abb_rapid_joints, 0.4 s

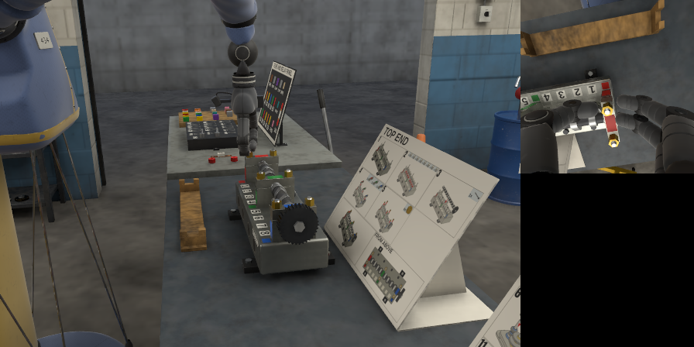R joints 108 32 -117 118 -68 5 95, 657 -117 169, 1 1 -100, 18 98 1, 26, tips 0 -25 159, 15 23 160, -15 24 160. Torso joints 743. Base. Camera 561 -1335 513, 10 94 -31, 99 -11 -2
MoveAbsJ [108.0,31.7,-116.8,118.3,-67.7,4.8,94.6], vmax, fine, tool0;
g_MoveTo 26.1;
Set_thumb [0.0,-25.0,158.8];
Set_index [15.2,23.3,159.9];
Set_middle [-15.2,23.8,160.2];
Set_torso [742.9];
Set_base [0.0,0.0,0.0];

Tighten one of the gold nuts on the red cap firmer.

MoveAbsJ [107.4,31.7,-116.9,118.1,-67.5,4.2,94.8], vmax, fine, tool0;
Set_thumb [0.0,-25.8,158.5];
Set_index [15.2,22.6,159.4];
Set_middle [-15.2,24.2,160.2];
